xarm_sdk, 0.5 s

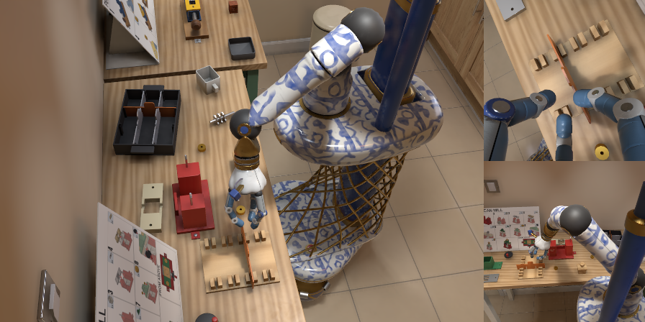R 432 346 133, 11 45 -89, 40 -84 -37, 23, tips 0 -19 147, 17 10 146, -17 10 147. Base. Camera 675 972 1183, -21 -60 -77, -95 33 1
arm.set_servo_cartesian([431.5, 346.0, 133.1, -157.1, -16.0, 19.1])
arm.set_gripper_position(137)
arm.move_thumb(0.0, -19.1, 146.9)
arm.move_index(17.3, 9.5, 146.1)
arm.move_middle(-16.9, 9.5, 146.7)
base.move(0.0, 0.0, 0.0)

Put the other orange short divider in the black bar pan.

arm.set_servo_cartesian([441.8, 385.2, 125.6, -155.0, -16.2, 20.8])
arm.move_thumb(0.0, -19.8, 146.5)
arm.move_index(17.1, 9.3, 146.0)
arm.move_middle(-17.0, 9.4, 147.0)
